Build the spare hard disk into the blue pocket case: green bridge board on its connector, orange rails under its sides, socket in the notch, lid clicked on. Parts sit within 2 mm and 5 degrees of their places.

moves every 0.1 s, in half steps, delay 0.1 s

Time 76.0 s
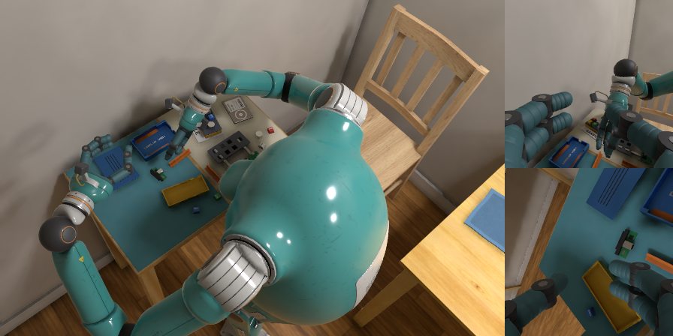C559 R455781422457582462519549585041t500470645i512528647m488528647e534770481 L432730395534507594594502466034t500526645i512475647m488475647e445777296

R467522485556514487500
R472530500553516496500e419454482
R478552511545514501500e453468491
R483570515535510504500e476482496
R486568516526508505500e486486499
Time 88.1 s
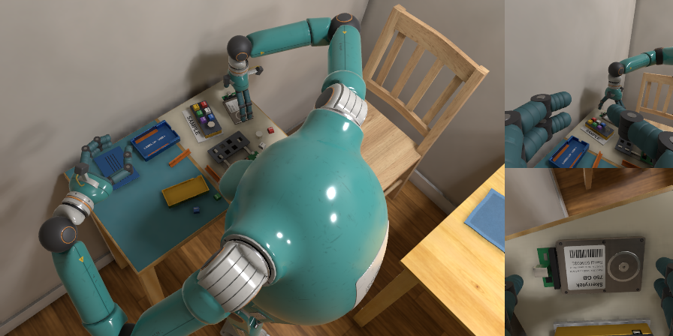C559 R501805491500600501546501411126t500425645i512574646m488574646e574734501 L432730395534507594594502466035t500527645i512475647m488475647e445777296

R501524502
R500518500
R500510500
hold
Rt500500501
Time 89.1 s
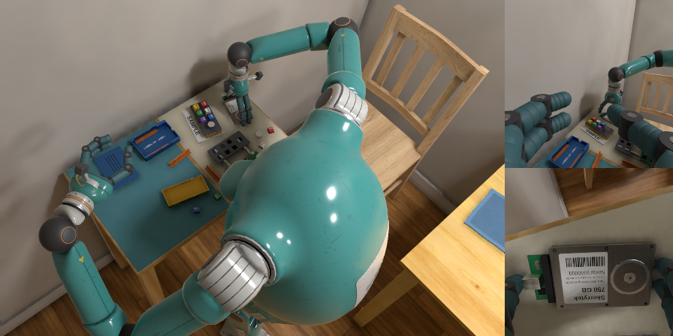C559 R501810491500600500546500411126t500427646i512572646m488573646e574735501 L432730395534507594594502466035t500527645i512475647m488475647e445778296

Rt500500501i500493501m500493501
Ri500493501m500492501
Ri500492501m500497501
Rt500501500i500492501
Rt500516505i500486504m500485504
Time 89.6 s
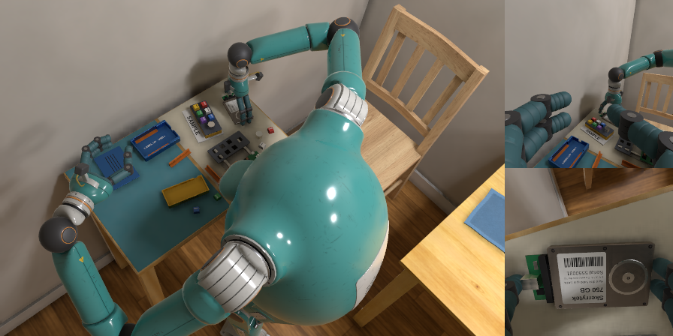C559 R501810491500600500546500411126t500426646i512569645m488569645e574735501 L432730395534507594594502466035t500527645i512475647m488475647e445778296

Rt500534506i500474505m500471504
Rt500549504i500462504m500459503
Ri500462503
Rt500546502i500461503
hold
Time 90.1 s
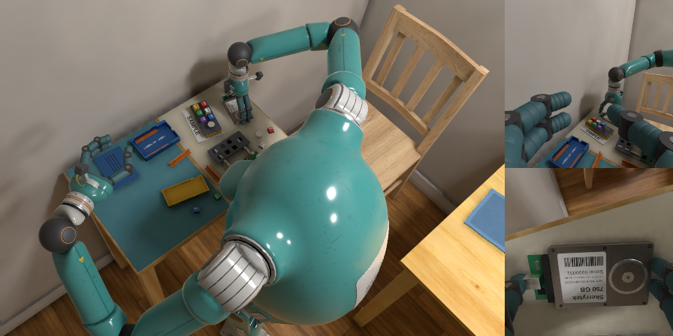C559 R501810491500600500546501411120t500431647i512568646m488567646e574735501 L432730395534507594594502466035t500527645i512475647m488475647e445778296

Rm500460502
hold
hold
R501504502t500523504i500480503m500480503
Rt500500501i500500501m500500501
Rt500499500i500501500m500501500
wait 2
Rt500501500i500497501m500497501
Rt500504501i500494502m500494502
Rt500508502i500491503m500491503
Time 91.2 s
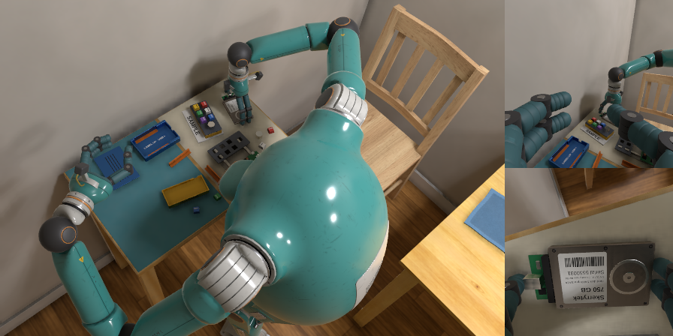C559 R501810491500600500546501411123t500429646i512569646m488569646e574735501 L432730395534507594594502466035t500527645i512475647m488475647e445777296

Rt500510503i500490503m500490503
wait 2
R501498502
R500494500
R500488500
R500480500i500493502m500493502
R500472500
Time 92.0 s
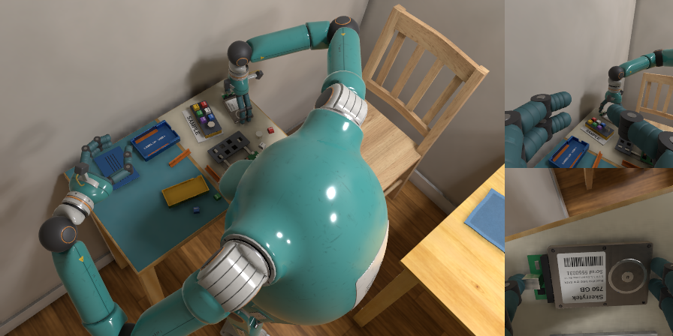C559 R501807492500600501546501411122t500429646i512568647m488568647e574734501 L432730395534507594594502466035t500527645i512475647m488475647e445777296

R500470500
R500482500m500492502
R500494500
hold
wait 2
Rt500510503
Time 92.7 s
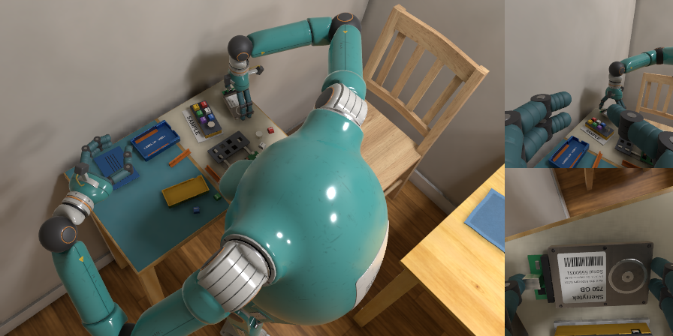C559 R501803492500600501546501411122t500429646i512568647m488568647e574732501 L432730395534507594594502466035t500527645i512475647m488475647e445777296

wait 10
Rm500493502 L508510505497500499500
L519522512492500498500
L539536521482498494500
Rm500492502 L556550531469496491500
L574556541451494485500
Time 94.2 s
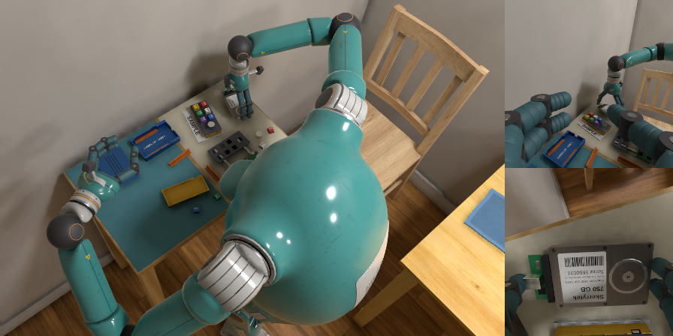C559 R501803492500600501546501411122t500429647i512569647m488569647e574732501 L438736399533515593594495467035t500527645i512475647m488475647e444776294

L586558549437490482500e441444526
L583556552430482481500e427434568
L577552554426476482500e423426608
L576550548425470485500e434428638
L579554541427466488500e458436659
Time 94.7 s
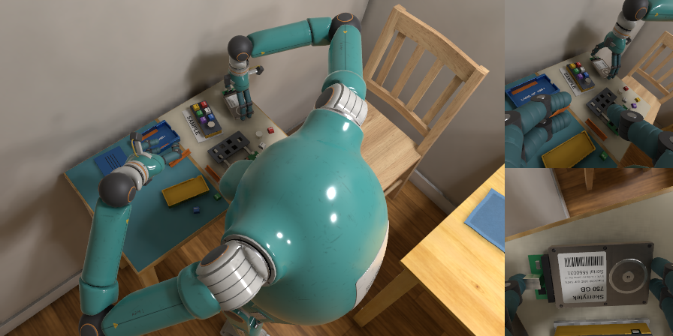C559 R501803492500600501546501411122t500429647i512569647m488569647e574732501 L460752412526563573594468494035t500527645i512475647m488475647e427759316

L578562539429462491500e487448667
Rt500510503 L574568541431460495500e507442662
L567582541434458500500e519436643
L560596536439460504500e531444624
L551608530450464507500e537464599
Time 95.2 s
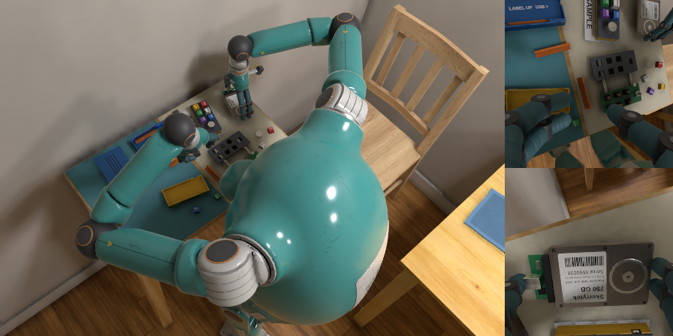C559 R501803492500600501546501411122t500429647i512569647m488569647e574732501 L480773422509596527585478548035t500527645i512475647m488475647e429743357

Rt500510502 L540612523463470508500e545498574
L527600514475480506500
L516582507485488502500
L507556503492494502500
Rt500510503 L504532502
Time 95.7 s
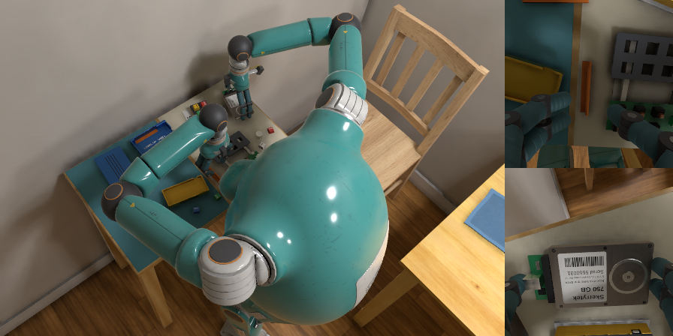C559 R501803492500600501546501411122t500430646i512569647m488569647e574732501 L487799425500600500573499568035t500527645i512475647m488475647e438747368

L503514501500500500500
hold
L500500500
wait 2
L497510502500502500500t500495500i500505500m500505500
L492522502500504500500
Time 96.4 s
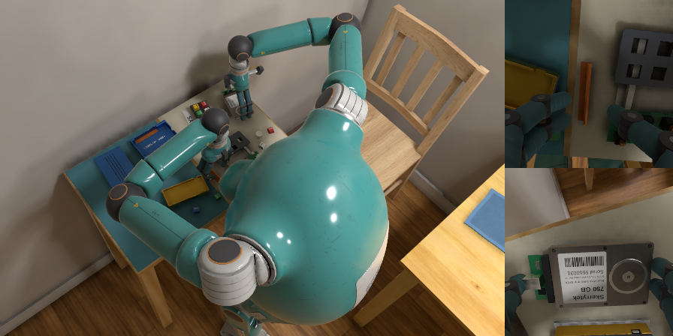C559 R501803492500600501546501411122t500430646i512569647m488569647e574732501 L487802426500600500573500568035t500527645i512475647m488475647e439748368

Rm500493502 L494526501t500495500i500505500m500505500
L497524502t500495500i500505500m500505500
L500522500t500495500i500505500m500505500
L500516500t500495500i500505500m500505500
L500508500t500495500i500505500m500505500
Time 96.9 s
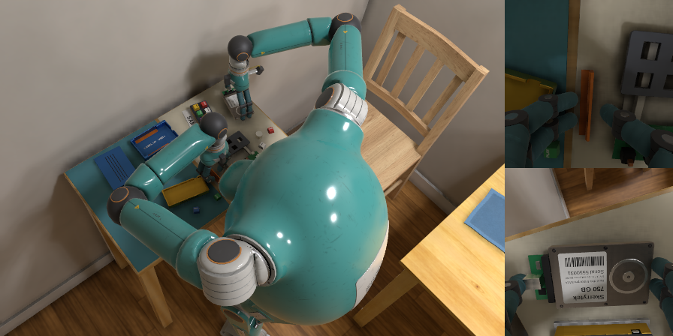C559 R501803492500600501546501411122t500430646i512569647m488569647e574732501 L486809426500600500574500567018t500518645i512483647m488483647e439751367

Lt500495500i500505500m500505500
Lt500495500i500505500m500505500
Lt500495500i500505500m500505500
Rt500511503 Lt500495500i500505500m500505500
Lt500495500i500506500m500506500
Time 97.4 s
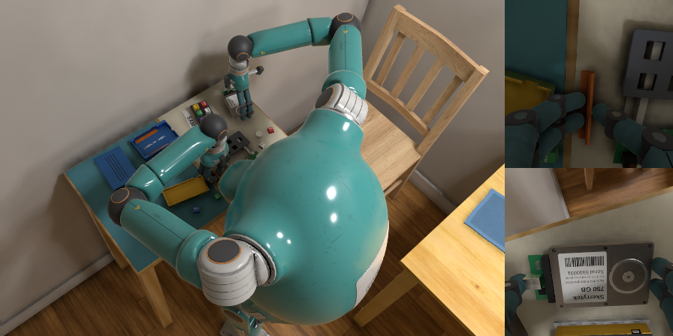C559 R501803492500600501546501411122t500430646i512569647m488569647e574732501 L486810426500600500574500567005t500511645i512489647m488489647e439751367

Lt500498499i500502499m500503499
Lt500495497i500505497m500505497
Lt500491495i500508495m500508495
Li500509496m500509496
hold
